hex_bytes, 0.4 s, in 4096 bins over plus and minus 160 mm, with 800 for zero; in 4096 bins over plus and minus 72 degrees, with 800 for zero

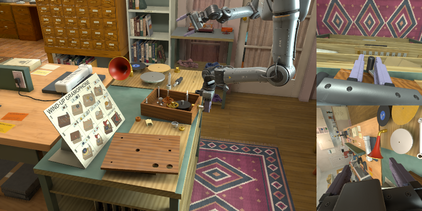R 146 408 1732, -85 47 23, 47 88 -5, 94. L 271 761 1331, 2 100 1, -36 2 -93, 26. Base. Camera 798, 0 49 87, 100 1 0

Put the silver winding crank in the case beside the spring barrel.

8008008008008008000007F98A0891800800800C65800800800
